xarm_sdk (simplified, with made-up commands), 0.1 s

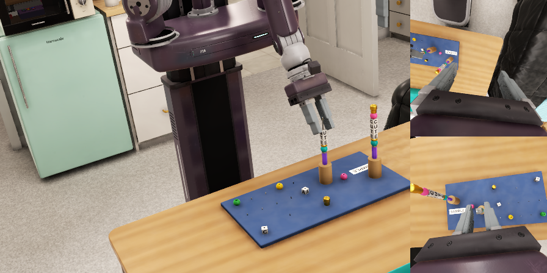R 409 80 161, 52 3 -85, 6 -100 0, 27. L 343 364 350, 0 0 -100, 0 100 0, 94. Base. Camera 1473 -590 778, -85 30 -43, 39 91 -15
right.set_servo_cartesian([408.6, 80.4, 160.9, 179.9, -31.3, 3.7])
right.set_gripper_position(240)
left.set_servo_cartesian([343.1, 364.3, 349.8, -179.9, -0.1, 180.0])
left.set_gripper_position(850)
base.move(0.0, 0.0, 0.0)

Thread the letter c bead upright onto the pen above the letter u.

right.set_servo_cartesian([401.4, 79.0, 162.9, 179.9, -31.3, 3.7])
left.set_servo_cartesian([343.3, 364.3, 349.7, -180.0, -0.2, 180.0])
base.move(-0.1, 0.0, 0.0)
